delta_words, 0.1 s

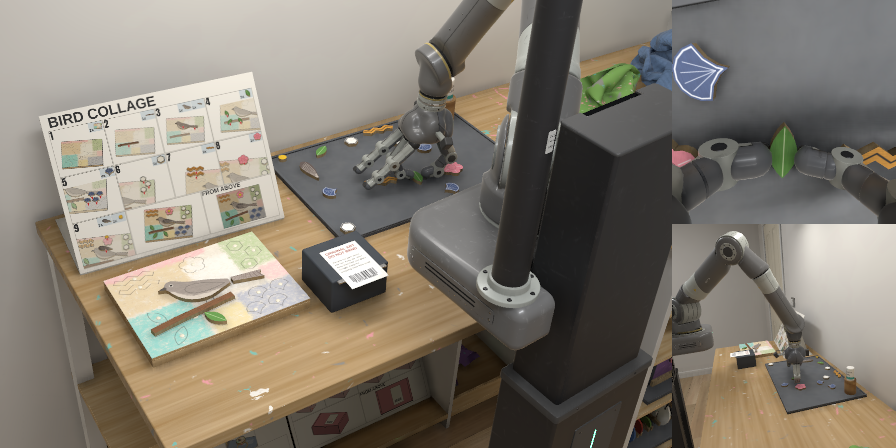R 205 1122 1678, -9 100 -3, -95 -10 -30, 16, tips 0 -21 158, 30 123 158, 0 18 160, -30 125 157. Base. Camera 1136, 2 60 80, 100 -3 0

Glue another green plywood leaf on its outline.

R right 0 close 1t500500499i500500499m500498499r500500500 B500500500
